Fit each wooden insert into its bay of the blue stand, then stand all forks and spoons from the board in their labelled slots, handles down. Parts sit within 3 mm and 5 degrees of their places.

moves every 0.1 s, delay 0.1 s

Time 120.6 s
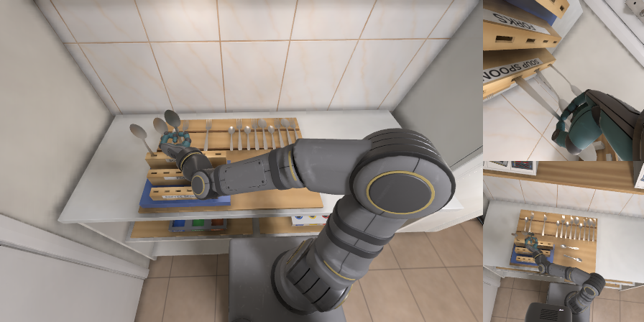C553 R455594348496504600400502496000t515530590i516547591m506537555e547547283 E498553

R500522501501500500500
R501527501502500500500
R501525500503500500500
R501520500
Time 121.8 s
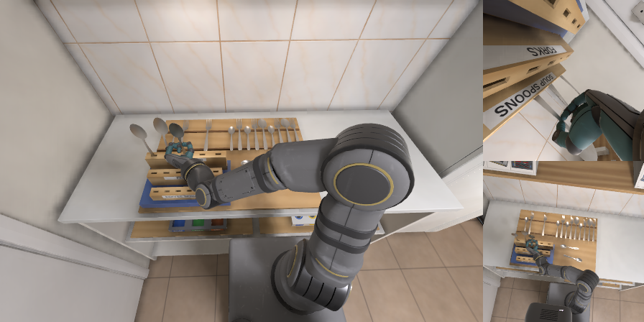C553 R455605348496503600400501496000t514530590i516547591m506537555e539548286 E498553

hold
R501500501500499500500
R501500501500497500500
R501500501500495500500
R501500501500495500500
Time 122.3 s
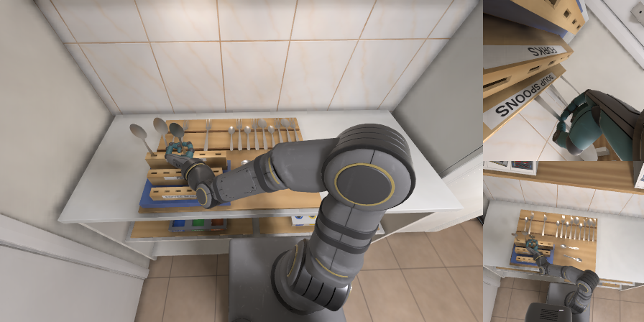C553 R455605349494503600400502494000t514530590i516547591m506537555e540548286 E498553

R501500501500496500500
hold
hold
hold
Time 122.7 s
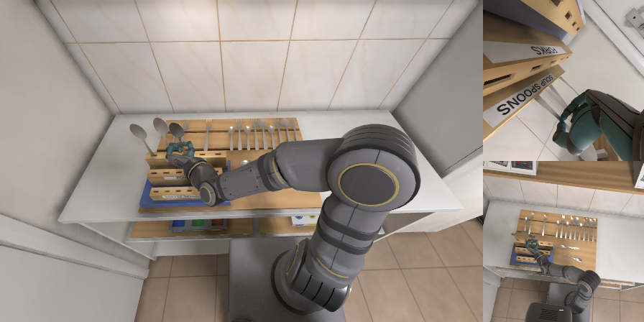C553 R455605349490503599400502490000t514530590i515547591m506537555e541548285 E498553

hold
Rt501502500i501497499
Rt500501500i500499500
Rt500499500i500501500
Rt500498500i500502500
Rt500497500i500502500
Rt500496500i499505500m500500501
Rm500500504
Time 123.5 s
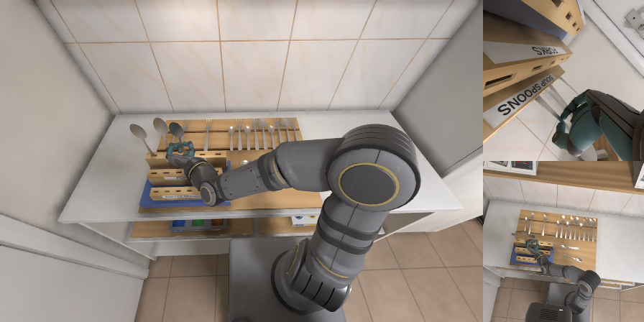C553 R455605349490503599401502490002t514528590i516549592m506537555e541548285 E498553

Rt501498501i499504500m500500505
Rm500500505
hold
hold
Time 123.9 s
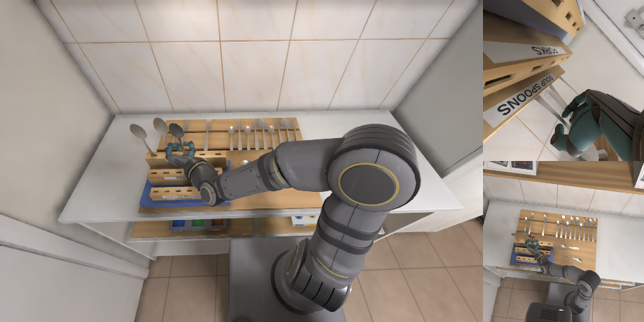C553 R455605349490503599401502490007t514526591i515553592m506537561e541548285 E498553

Rm499500501
hold
R500499501
Rm500500501
hold
R501500501
R501500501
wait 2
R501499498
R501499494
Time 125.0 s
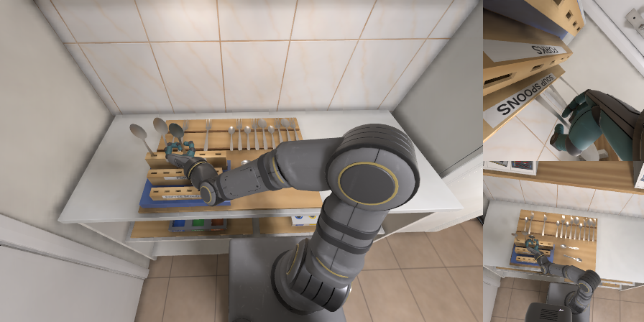C553 R455605349490503599401502490007t514525591i515554592m505537562e541548286 E498553

R501499486
R501500481
R501500483
hold
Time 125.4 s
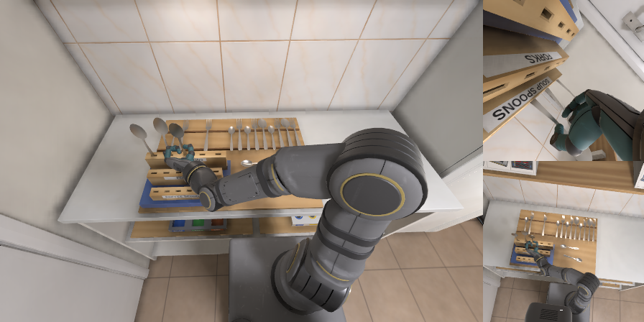C553 R455605345490503599401502490007t514525591i515554592m505537562e540547282 E498553

R501500496
hold
hold
hold
B500504500
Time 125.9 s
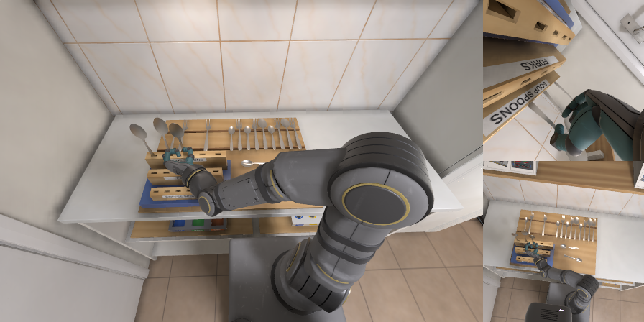C553 R455605343490503599401502490007t514525591i515554592m505537562e539546280 E498553

B500515500
B500526500
B499528500
B499518500
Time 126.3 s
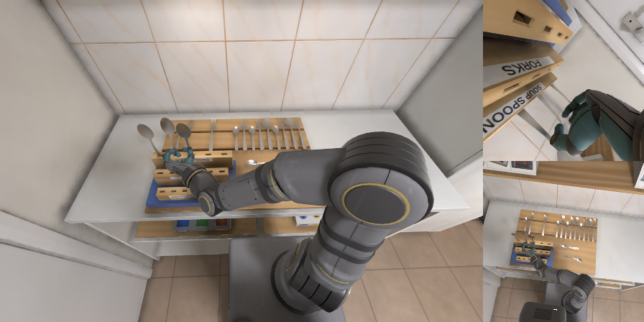C553 R449602340489503599401502489007t514525591i515554592m505537562e535542277 E498553

hold
hold
hold
hold
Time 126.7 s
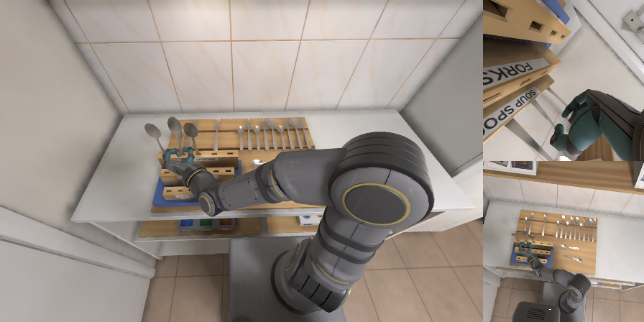C553 R453607341490503599401501490007t514525591i515554592m505537562e538548279 E498553

hold
hold
R502500502496500500500
R503502503491500499500
R507503504485498498500
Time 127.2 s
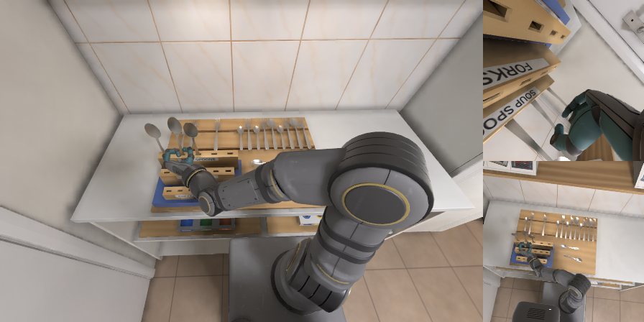C553 R453607341490504599401502489007t514525591i515554592m505537562e538548278 E498553

R512503503481496498500
R518503502479492498500
R524502501478489499500
R529502502478486500500
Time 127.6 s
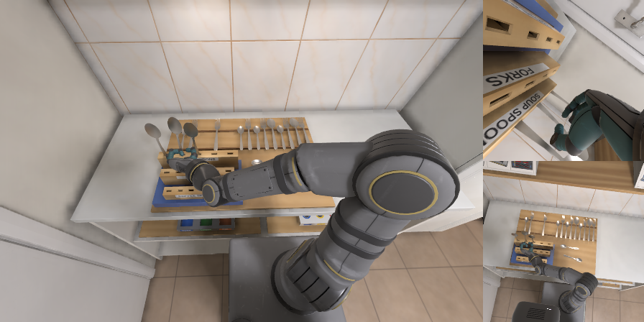C553 R456609342487522597401502486007t514525591i515554592m505537562e549550282 E498553

R534503504479485501500
R537504509479485502500
R540507515478486503500
R540510524476489503500
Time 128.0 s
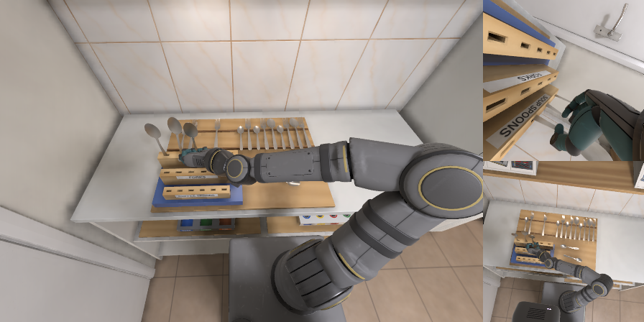C553 R464611343474543587404497472007t514525591i515554592m505537562e569558284 E498553

R539513533475491503500
R535516541474495501500
R530518548474498500500e489502522
R522520552474502497500
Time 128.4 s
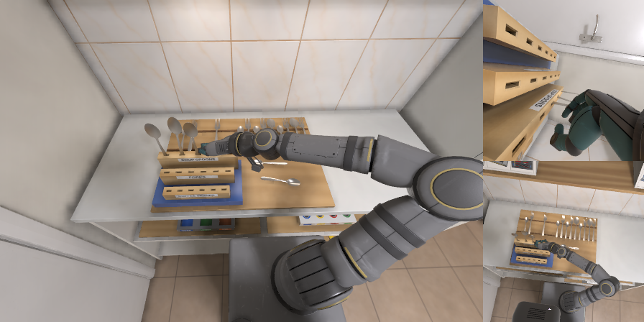C553 R476615351464562570408486464007t514525591i515554592m505537562e578565286 E498553

R514521554475505495500
R507522555476507493500
R501523554477508491500
R495523551478509489500
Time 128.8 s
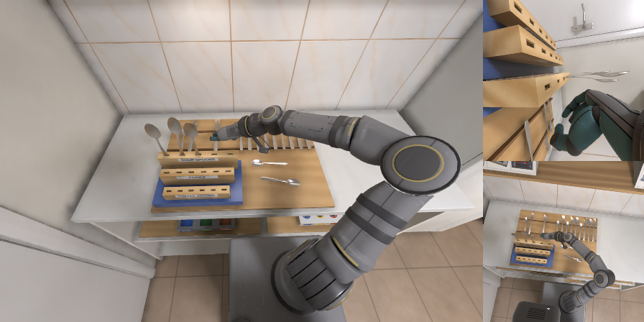C553 R480622369468580551406480471007t514525591i515554592m505537562e567564298 E498553

R490523549479510487500
R486523546480510486500
R483523543481510485500
R480524539481509485500
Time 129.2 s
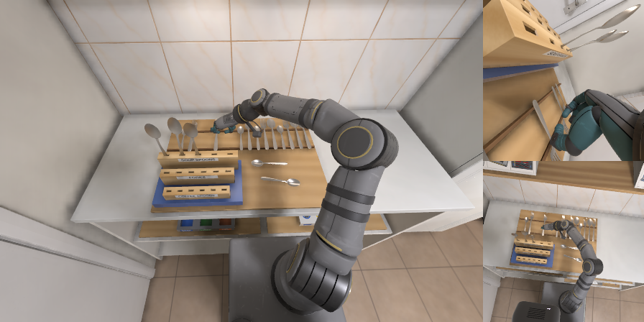C553 R478630383482593533402486484007t514525591i515554592m505537562e552567311 E498553

R479524535481508485500
R481522527481506487500
R485521519484505489500
R491521511489503493500
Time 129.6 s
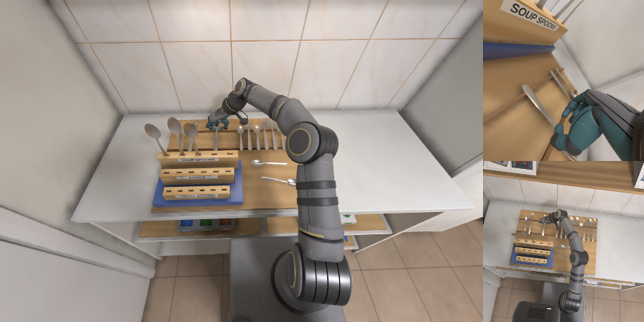C553 R473637394498599513400499494007t514525591i515554592m505537562e534581323 E498553

R496520505494502496500
R499514502
R500508501
hold
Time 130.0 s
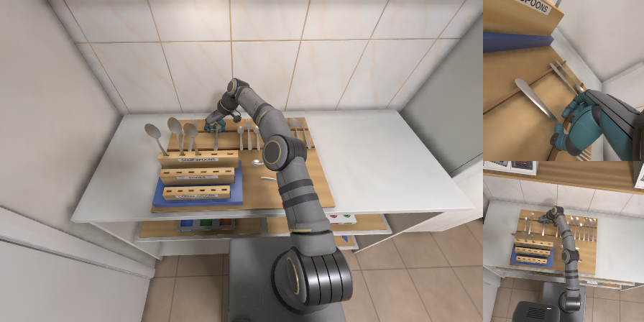C553 R471644396505600503400505496007t514525591i515554592m505537562e524593326 E498553

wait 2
R501499500
Rt500502500i500497500
R501502498t500504500i501495500
R501504496i501495500
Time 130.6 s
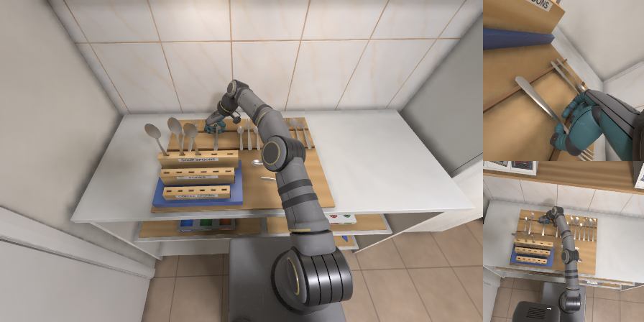C553 R471645396505600503400505496007t514526591i515553592m505537562e524594327 E498553

R501505496t500503500i501494500
Rt500503500i500494500
Rt500498499i500498499
Rt501500499i501498498m500500499
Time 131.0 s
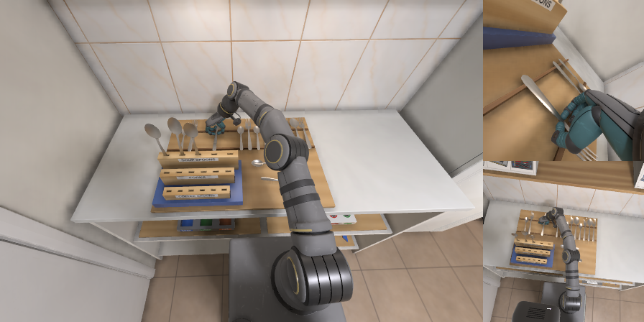C553 R471646395505600503400505496000t514529591i515548593m505537562e525592326 E498553

Rt501502498i501497497m500500497
Rt501504498i501496498
Ri500497499m500500497
Rt500503499m500500497
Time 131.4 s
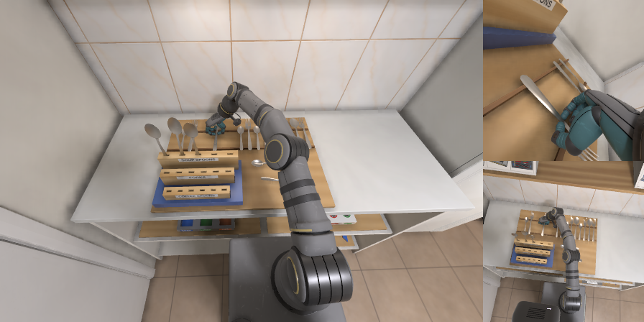C553 R471646395505600503400505496000t515529590i516547591m505537560e526592326 E498553

hold
Rm500500497
R500499500
R500496500
R500492500
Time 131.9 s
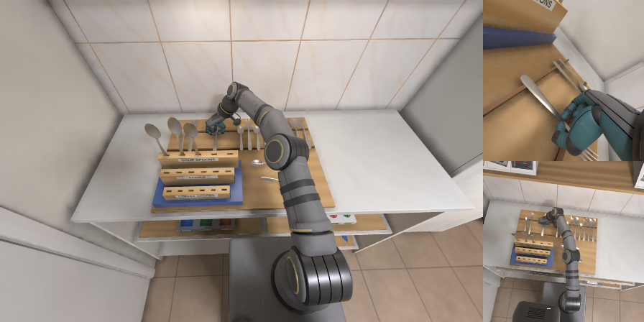C553 R471646395505600503400505496000t514529590i516547591m505537556e526592326 E498553

R500483500503499501500
R498474500506498502500
R492461500512496505500
R484450499517495507500
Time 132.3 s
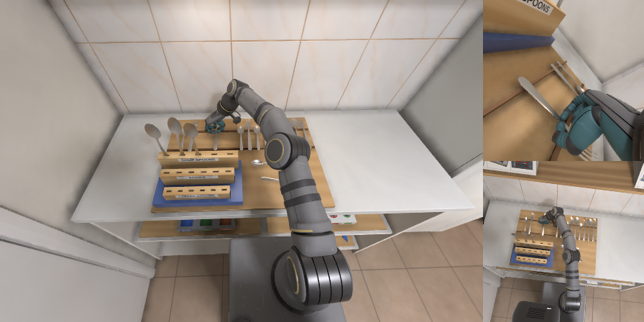C553 R470642395504600505400505496000t514529590i516546592m505537556e526590326 E498553

R477441498521494509500
R472436496523493510500
R467434494524493510500
R464434491524494510500
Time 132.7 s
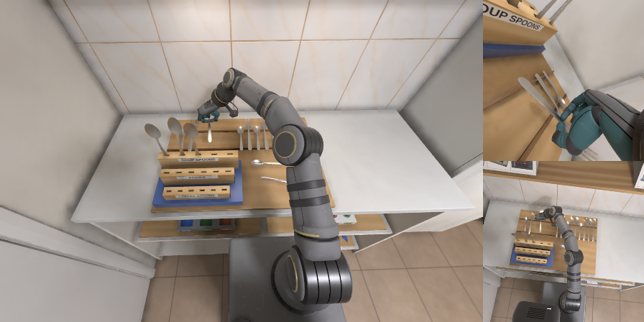C553 R464626396495597524401498490000t514529590i516546592m505537556e529579321 E498553

R461435488523495509500
R459437485523495509500
R457439481523495509500
R456441477523496509500
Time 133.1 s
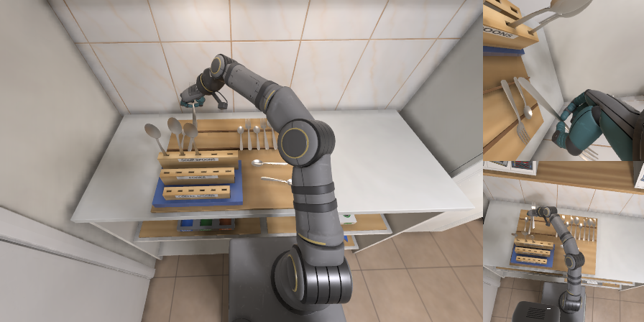C553 R452606393484587547402491483000t514529590i516546592m505537556e529569315 E498553

R455444473523496509500
R455447468523496509500
R455452462524496509500
R457457456525497509500t501503499i501496498m500501499
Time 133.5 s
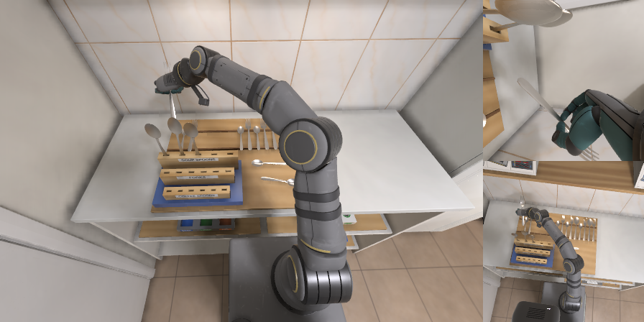C553 R438588387474571565404487476000t514529590i516546592m505537556e528562307 E498553

R461465449525496509500
R466473444525496509500
R475484439525495509500
R485495437525494508500
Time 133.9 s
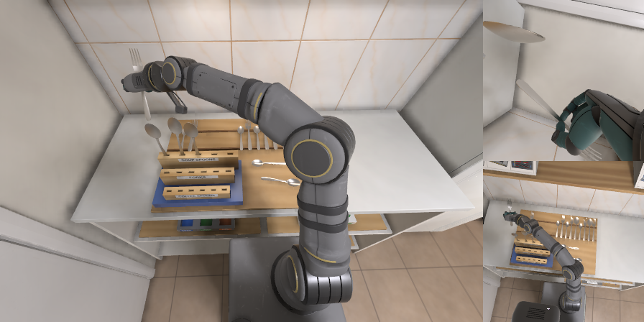C553 R425576373466549580406486468000t515529590i516546592m505538555e528555298 E498553

R497507437525493508500
R507516437525492507500
R518525440525491507500
R527531442525490506500
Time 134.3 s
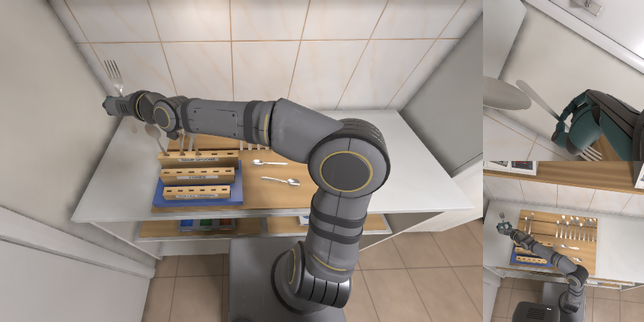C553 R421575354457524587410488459000t515529590i516546592m505538555e535551291 E498553

R536537447524489506500
R542541452524488505500
R543542461521488505500e534513515
R539541471518489504500e527515518
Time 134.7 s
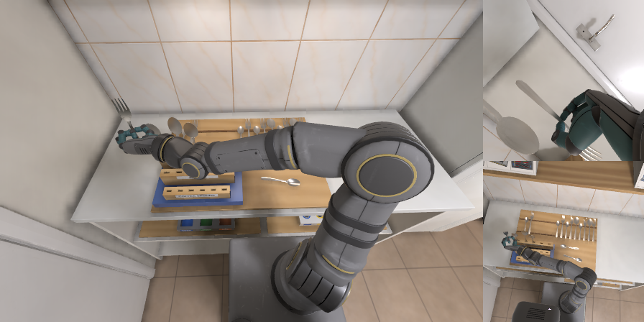C553 R430585337448498585415495448000t515529590i516546592m505538555e545551290 E498553

R528536484512492503500e515514519
R516529494e504510517
R507519499
hold
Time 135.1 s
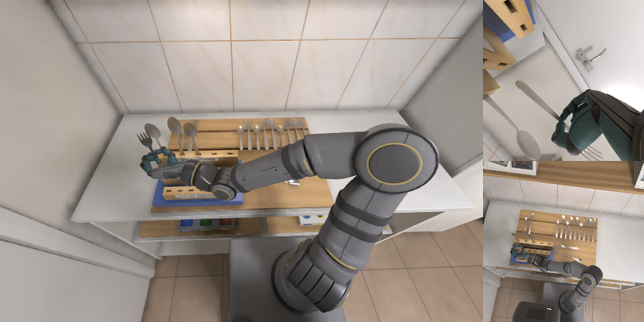C553 R441596328440483578420501439000t515529590i516546592m505538555e552555293 E498553

R501504501
hold
hold
hold
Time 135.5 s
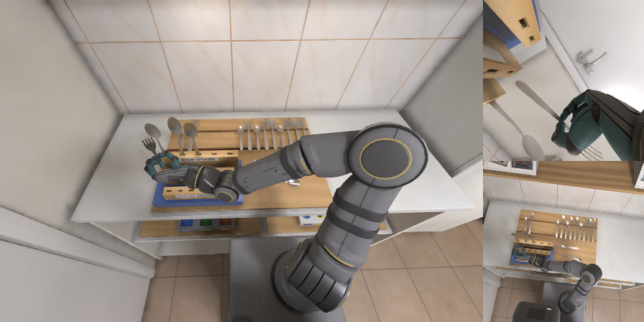C553 R441599328440482578421501439000t515529590i516546592m505538555e552556295 E498553

R499500502497506499500
R497500504495513498500
R496501504493518497500
R495501505492520497500
R496501505491521497500
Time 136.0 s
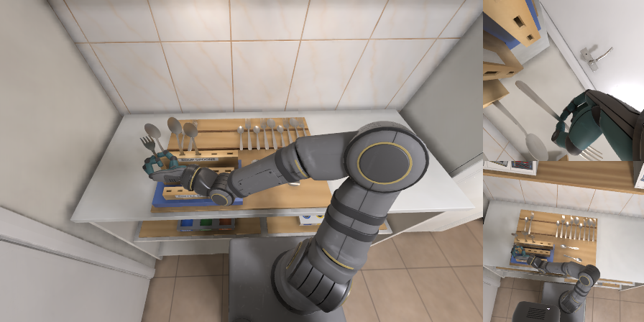C553 R441599329447486584415500447000t515529590i516546592m505538555e548554291 E498553

R496501506491521497500e471487472
R495502505491521497500e471489472
R495502505491521497500e471492473
R495501505491522498500e473495478
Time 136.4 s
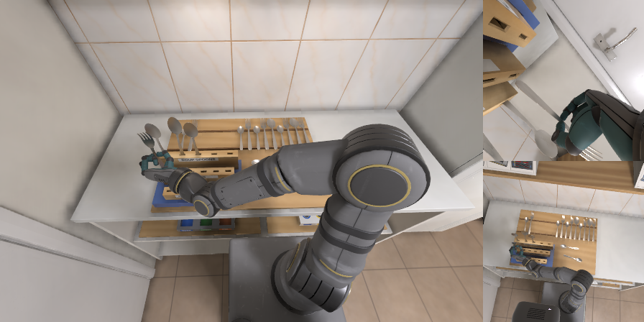C553 R440600331466496594406499466000t515529590i516546592m505538555e540549283 E498553

R496500505492521498500
R497502504494515498500
R499505503496509499500t501502500
R501508502
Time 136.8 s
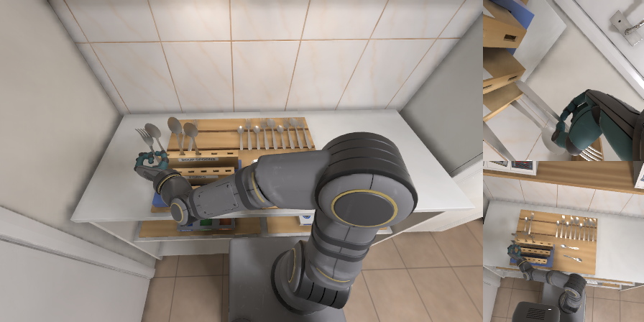C553 R439601333487504599401500487000t515529590i516546592m505538555e532548279 E498553

R501508501
hold
hold
hold
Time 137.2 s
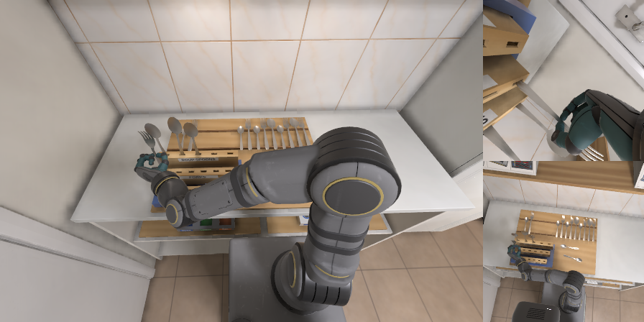C553 R439603333491506599400500491000t515529590i516546591m505538555e531549282 E498553

hold
R501500501
hold
R501502501
R501510502
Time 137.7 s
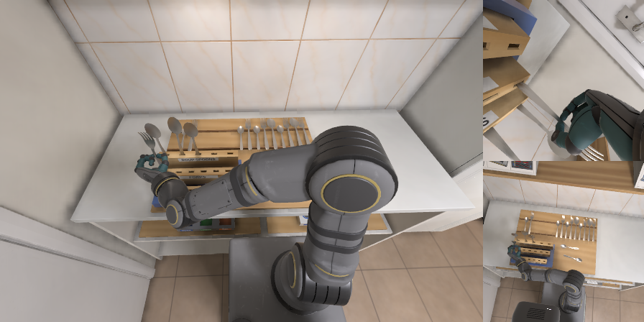C553 R439603333491506599400500491000t515529590i516546591m505538555e531549283 E498553

R501520502501500500500
R501526502
R501527501502500500500
R501522500502500500500
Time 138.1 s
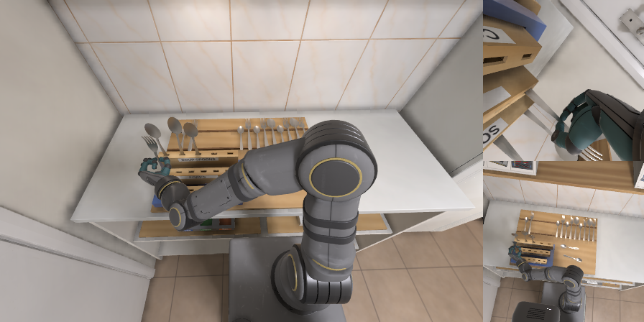C553 R439609333491505599400500491000t515529590i516546591m505538555e529552288 E498553

R501516500
R501509500500500500500
R501504500498500500500
hold
